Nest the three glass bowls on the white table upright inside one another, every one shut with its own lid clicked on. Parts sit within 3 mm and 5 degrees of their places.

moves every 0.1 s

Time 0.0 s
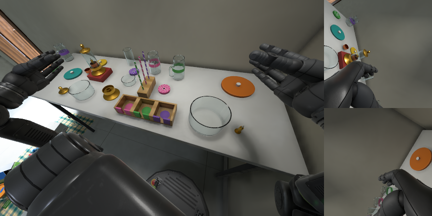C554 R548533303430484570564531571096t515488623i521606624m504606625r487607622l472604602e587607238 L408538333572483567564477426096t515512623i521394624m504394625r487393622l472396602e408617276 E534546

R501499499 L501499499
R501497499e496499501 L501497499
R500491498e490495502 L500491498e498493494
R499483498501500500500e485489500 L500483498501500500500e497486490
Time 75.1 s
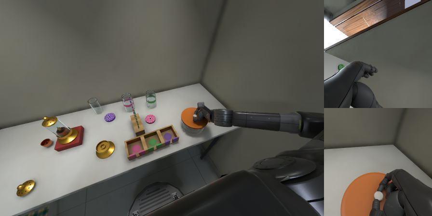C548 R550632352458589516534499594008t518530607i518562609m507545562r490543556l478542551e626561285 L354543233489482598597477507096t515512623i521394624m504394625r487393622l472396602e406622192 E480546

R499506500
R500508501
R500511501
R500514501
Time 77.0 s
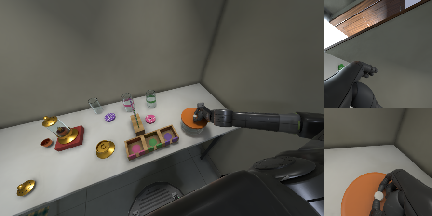C548 R550633352457589516534499594008t518530607i518562608m507545562r490543556l478542551e626561285 L354543233489482598597477507096t515512623i521394624m504394625r487393622l472396602e406622192 E480546

R500497500
hold
hold
Rt503523486i505477485
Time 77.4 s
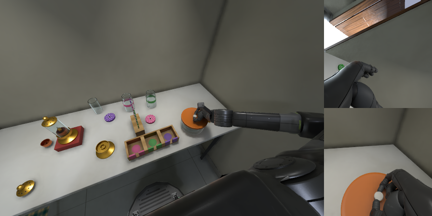C548 R550633351458589516534500594008t518530607i518562609m507545562r490543556l478542551e626561284 L354543233489482598597477507096t515512623i521394624m504394625r487393622l472396602e405622191 E480546

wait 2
R499499501t501512494i502487493
R499500501t499500500i499500500
Rt500499500i500501500
Rt500498500i500502500
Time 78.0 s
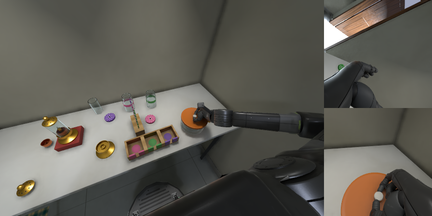C548 R550633352457589516534499594010t518529608i517563609m507545562r490543556l478542551e626561285 L354543233489482598597477507096t515512623i521394624m504394625r487393622l472396602e405622192 E480546

R500501501t500497500i500502499
R500499501t500497500i500503499
R500490500500500501500t499492499i499509499m500499504r500500503l500499503
R500477499501500502500t497488500i498513499m500499506r500499504
R500463495502500504500t498489502i498512501r500498507l501498506
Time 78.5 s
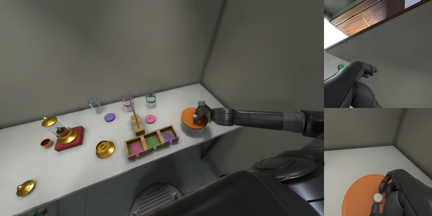C548 R550629351456588516534499594022t517521607i517572608m507544566r490542558l478541553e626557284 L354543233489482598597477507096t515512623i521394624m504394625r487393622l472396602e405622192 E480546

R500455490502500506500t499494501m500500506l500499503
R501452487502500507500m500500506r500501503
R500454486501500506500r500500502l500500502
R500463488501500505500r500500502
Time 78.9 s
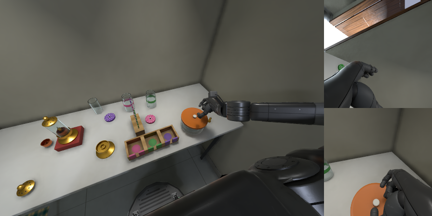C548 R550610347449584519534500594032t516515608i516579609m506544573r490541563l478540556e628539277 L354543233489482598597477507096t515512623i521394624m504394625r487393622l472396602e405622192 E480546

R500474492501500504500
R500486497m500500501r500500502l500500502
Rr500499501
Rl501500501
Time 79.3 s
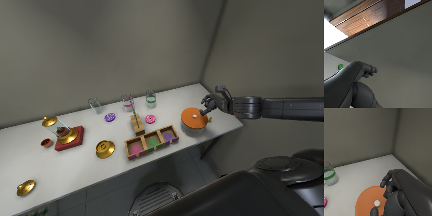C548 R550603344446582520534500594032t516515608i516579609m506544574r490541566l478540559e627532273 L354543233489482598597477507096t515512623i521394624m504394625r487393622l472396602e406622192 E480546

Rl501499501
hold
hold
hold
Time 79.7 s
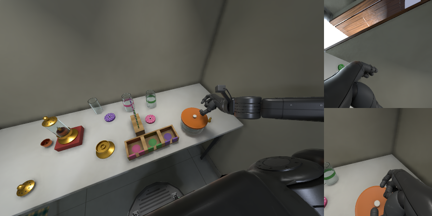C548 R550603344446582520534500594032t516515608i516579609m506544574r490540566l479539560e627532272 L354543233489482598597477507096t515512623i521394624m504394625r487393622l472396602e405622192 E480546

hold
hold
hold
hold
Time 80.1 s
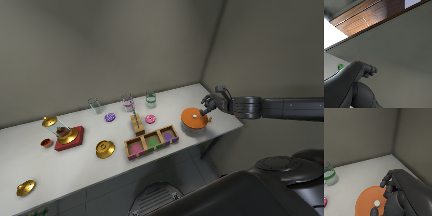C548 R550603344446582520534500594032t516515608i516579609m506544574r490540566l479539560e627532272 L354543233489482598597477507096t515512623i521394624m504394625r487393622l472396602e405622192 E480546

done
